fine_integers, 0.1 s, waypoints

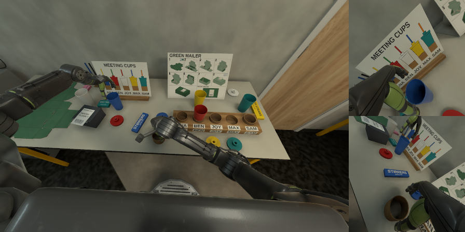R 389 107 76, 0 0 -100, 87 49 1, 86, tips 15 -4 124, 24 97 126, 6 97 126, -10 40 66, -21 39 60. L 608 426 147, 0 1 -100, -99 11 0, 89, tips 15 5 125, 24 -99 125, 7 -98 125, -10 -40 66, -21 -40 59. Base. Head 3 54. Camera 97 7 632, 59 3 -81, 5 -100 0
38897,10734,7648,15813,27108,64,8587,1487,-370,12432,2369,9717,12579,624,9718,12554,-990,4014,6609,-2146,3936,5992,60835,42632,14719,-20876,23358,51,8863,1537,533,12458,2419,-9863,12547,654,-9797,12544,-1011,-4009,6622,-2131,-3952,5904,0,0,0,510,9408

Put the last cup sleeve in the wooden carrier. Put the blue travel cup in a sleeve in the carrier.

38503,10870,4717,15814,27108,58,8555,1493,-369,12434,2364,9713,12581,621,9736,12553,-993,4018,6624,-2133,3955,5961,60644,42077,10600,-20878,23361,47,8826,1544,527,12461,2414,-9858,12549,651,-9817,12543,-1019,-4009,6601,-2100,-3956,5908,26,28,3,414,9408
